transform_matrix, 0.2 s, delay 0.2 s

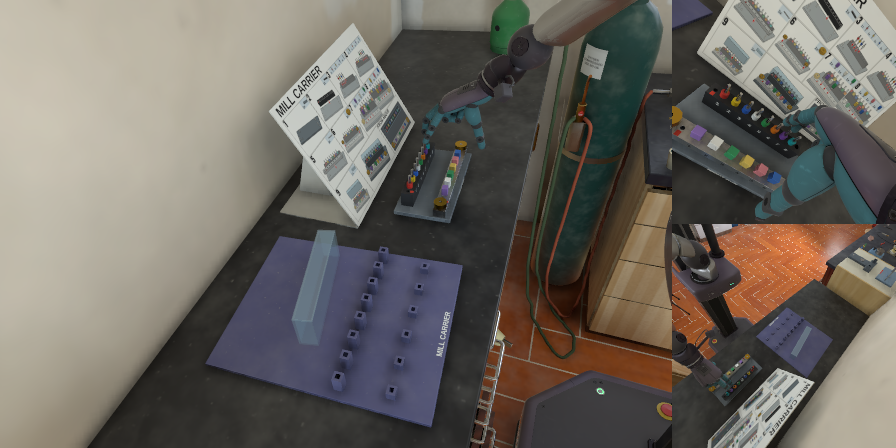R 522 -255 99, 5 -1 -100, 100 5 5, 96, tips 15 -12 123, 24 106 124, 6 106 125, -10 40 66, -22 39 59. Base. Camera 339 593 673, 38 -63 -68, -90 -41 -13
matrix: -0.049 0.998 0.049 0.522 0.999 0.049 -0.006 -0.255 -0.009 0.049 -0.999 0.099; gripper: 0.096; thumb: 0.015 -0.012 0.123; index: 0.024 0.106 0.124; middle: 0.006 0.106 0.125; ring: -0.010 0.040 0.066; little: -0.022 0.039 0.059
base: 0.000 0.000 0.000

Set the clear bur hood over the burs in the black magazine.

matrix: -0.076 0.996 0.039 0.540 0.997 0.076 -0.003 -0.199 -0.006 0.039 -0.999 0.124; gripper: 0.071; thumb: 0.015 0.003 0.124; index: 0.024 0.087 0.125; middle: 0.006 0.088 0.125; little: -0.021 0.039 0.059
